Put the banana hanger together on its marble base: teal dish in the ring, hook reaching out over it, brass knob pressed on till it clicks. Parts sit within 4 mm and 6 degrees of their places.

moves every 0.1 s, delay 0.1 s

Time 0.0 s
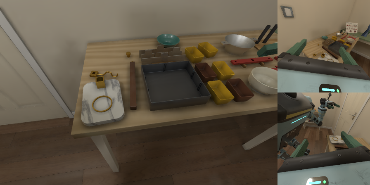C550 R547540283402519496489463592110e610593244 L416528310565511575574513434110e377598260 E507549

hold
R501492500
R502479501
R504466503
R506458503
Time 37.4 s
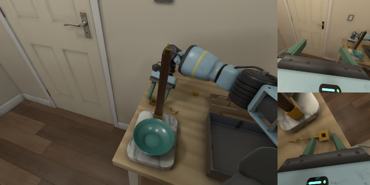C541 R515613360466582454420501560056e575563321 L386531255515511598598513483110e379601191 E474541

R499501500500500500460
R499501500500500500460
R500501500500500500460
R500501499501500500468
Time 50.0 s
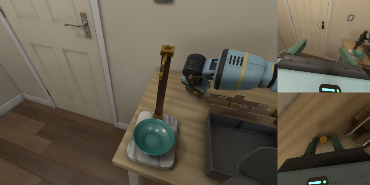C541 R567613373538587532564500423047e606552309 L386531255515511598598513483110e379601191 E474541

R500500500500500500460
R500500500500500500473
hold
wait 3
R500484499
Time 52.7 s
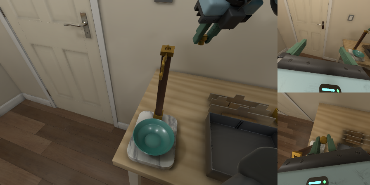C541 R540539346494587550599500512022e608529304 L386531255515511598598513483110e379601191 E474541

R478484474500482500500
R478486474500482500500
R478488474499482500500e492490502
R481493477499484500500
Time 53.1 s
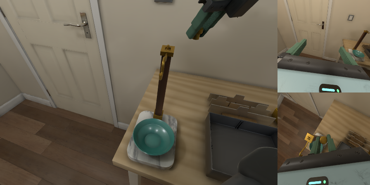C541 R530531335481587546592500539022e604525306 L386531255515511598598513483110e379601191 E474541

R485498482500485500500
R490503489500488501500
R495505494500492501500
R499503498500496500500
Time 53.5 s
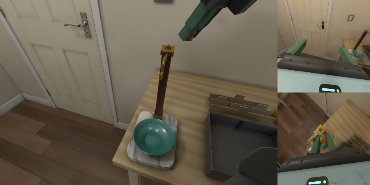C541 R522529325469587539579500561022e603523307 L386531255515511598598513483110e379601191 E474541

R500501499
hold
hold
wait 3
R492499508
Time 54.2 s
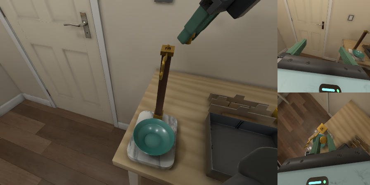C541 R521530325468587538577500564022e603524307 L386531255515511598598513483110e379601191 E474541

R484497516
R481498519501500499500
R483500518502500499500
R490507511
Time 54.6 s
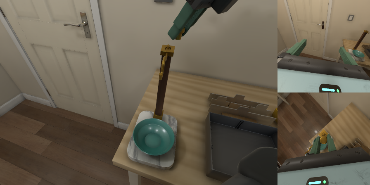C541 R517529329468587538577500564022e598523310 L386531255515511598598513483110e379601191 E474541

R496512504
R500509501
hold
hold
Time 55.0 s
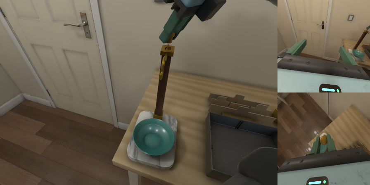C541 R513533333469586539577498564022e596524311 L386531255515511598598513483110e379601191 E474541

hold
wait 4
R500501499
R500502499501500500500
R500504500
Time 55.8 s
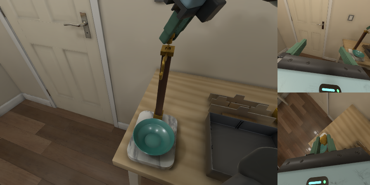C541 R513533333469586540577498564022e597525311 L386531255515511598598513483110e379601191 E474541

R500505500
R500505500
R500505500
R500505500
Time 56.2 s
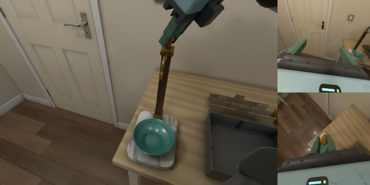C541 R513535333469586540577498564022e597526311 L386531255515511598598513483110e379601191 E474541

R500505500
R500505500
R500506500
R500508501
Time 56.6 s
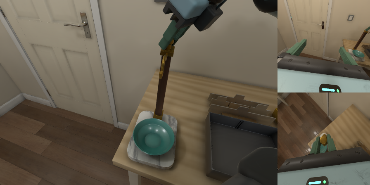C541 R513536333468586541577498564022e598526311 L386531255515511598598513483110e379601191 E474541

R500509501
hold
hold
R500503501499500499500e500497499
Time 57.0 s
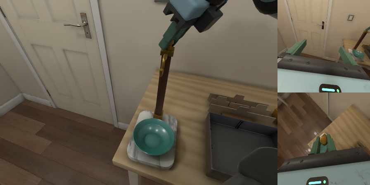C541 R513536333468585541577498564022e598527311 L386531255515511598598513483110e379601192 E474541

R500498501500500500500
R501497505499500501500
R502496508497500501500
R502497506
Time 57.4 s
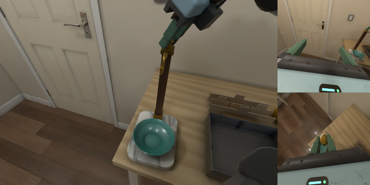C541 R514536334467586539577500564022e599526310 L386531255515511598598513483110e379601191 E474541

hold
hold
hold
R500502500
R500504500
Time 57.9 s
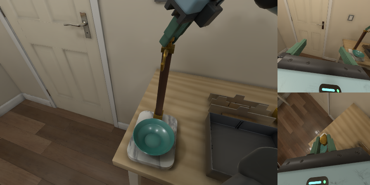C541 R514536335467587538577501564022e599527311 L386531255515511598598513483110e379601191 E474541

hold
hold
R499501497502500499500
R498501495503500499500
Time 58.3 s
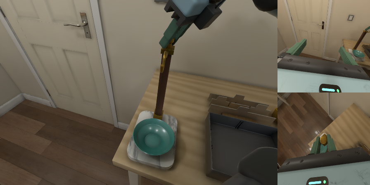C541 R514536335467586538577501564022e599527311 L386531255515511598598513483110e379601191 E474541

R499501496
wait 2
R500502501500500499510
hold
R500501500500500499522
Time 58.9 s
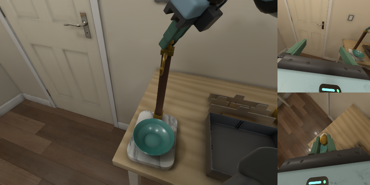C541 R513536334467586540577499564022e599527311 L386531255515511598598513483110e379601191 E474541

hold
hold
hold
R501498499500500500505
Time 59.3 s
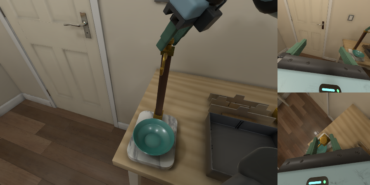C541 R513537334468586540577499564039e599527311 L386531255515511598598513483110e379601191 E474541

R505486494
R510472488500500500505
R513463483
R515460482
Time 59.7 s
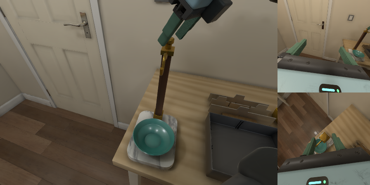C541 R516531331468586540577499564054e599524310 L386531255515511598598513483110e379601191 E474541

R513465484e500482493
R510473488500500500500
R505485494
R501496498
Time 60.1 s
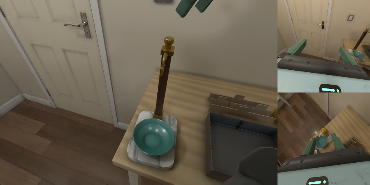C541 R521515324468586540577499564054e598517307 L386531255515511598598513483110e379601191 E474541

hold
hold
hold
hold
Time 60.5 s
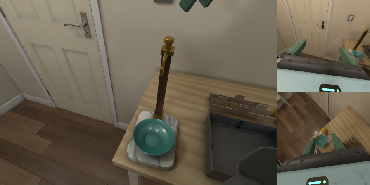C541 R521514324468586540577499564054e598516307 L386531255515511598598513483110e379601191 E474541

hold
hold
hold
hold
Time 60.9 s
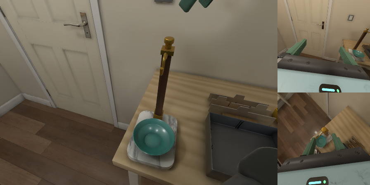C541 R521514324468586540577499564054e598516307 L386531255515511598598513483110e379601191 E474541

done
